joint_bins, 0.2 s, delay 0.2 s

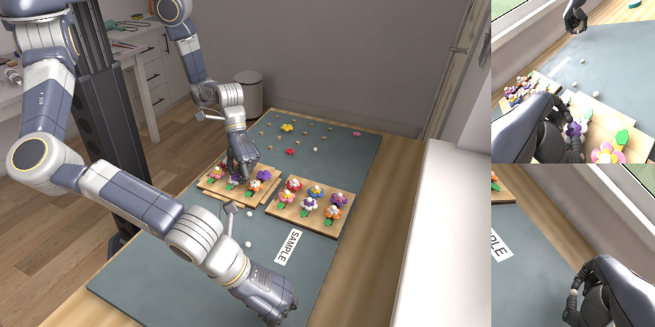R joints 41 64 -76 42 76 -45 -24, 674 -334 42, 0 0 -100, 96 29 0, 2, tips 18 34 106, 19 57 108, 6 44 66, -9 40 58, -21 40 53. L joints 23 14 -58 100 16 -69 13, 424 -28 40, -10 -17 -98, -88 47 1, 13, tips 18 -27 107, 18 -66 108, 6 -45 63, -10 -42 56, -22 -40 51. Torso joints 569. Base. Camera 798 -617 614, -40 69 -60, 88 48 -3

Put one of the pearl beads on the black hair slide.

135 126 121 155 117 123 144 0 128 128 128 128 128 128 128 128 127 128 129 127 128 128 128 136 129 134 132 129 122 125 51 128 128 128 128 127 128 128 128 131 128 129 131 128 129 131 128 128 128 128
